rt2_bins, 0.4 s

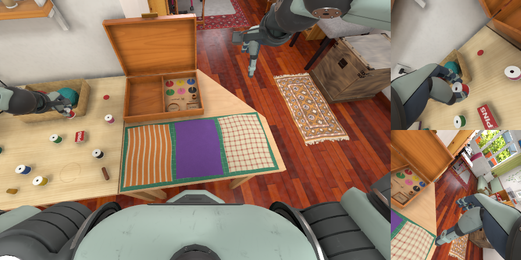R 489 -144 1067, 0 0 -100, 100 0 0, 81, tips 13 -10 103, 18 89 104, 3 90 105, -11 90 102. L 461 481 869, -1 0 -100, -90 -43 1, 21, tips 12 -21 104, 19 -52 105, 5 -57 105, -8 -36 47. Base. Head 0 62. Camera 117 2 1364, 47 0 -88, 0 -100 0

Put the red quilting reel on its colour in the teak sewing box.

0 128 128 128 128 128 128 0 128 128 128 128 128 128 128 128 128 128 128 128 169 73 129 128 128 85 235 128 128 128 128 128 128 128 128 128 128 128 128 128 128 128 128 128
